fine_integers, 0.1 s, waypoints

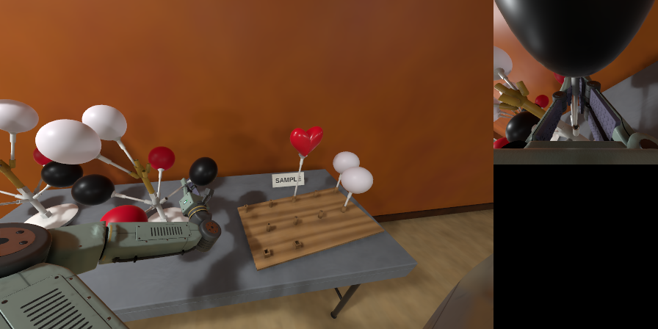R 809 -93 233, 99 1 15, 12 -64 -76, 8. Base. Camera 234 -45 639, 74 -42 -52, -50 -87 0
80915,-9315,23298,-15512,7223,-17926,818,0,0,0

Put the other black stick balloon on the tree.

81314,-8381,22560,-15518,7225,-17929,18,11,7,-3
